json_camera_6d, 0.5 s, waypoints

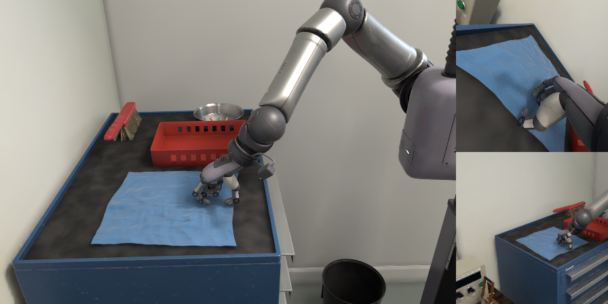R -22 109 812, 1 88 47, -100 -1 4, 17, tips 14 18 91, 14 60 93, 5 37 62, -9 34 55. Camera 1438, -2 -88 -47
{"arm": {"position": [-0.022, 0.109, 0.812], "rotation": [-0.040, 0.466, -0.884, -0.999, -0.009, 0.040], "gripper": 0.017, "thumb": [0.014, 0.018, 0.091], "index": [0.014, 0.060, 0.093], "middle": [0.005, 0.037, 0.062], "ring": [-0.009, 0.034, 0.055]}}

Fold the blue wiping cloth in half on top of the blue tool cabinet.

{"arm": {"position": [-0.022, 0.086, 0.800], "rotation": [-0.040, 0.466, -0.884, -0.999, -0.009, 0.040], "gripper": 0.016, "thumb": [0.014, 0.020, 0.090], "index": [0.014, 0.059, 0.091], "middle": [0.005, 0.037, 0.062], "ring": [-0.009, 0.034, 0.055]}}
